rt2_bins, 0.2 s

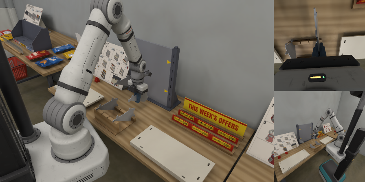R 489 197 139, -1 1 -100, 24 -97 -1, 3. Base. Camera -27 -592 810, 46 71 -54, 84 -54 0

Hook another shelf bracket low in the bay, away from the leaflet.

0 164 108 118 128 128 127 255 128 128 128
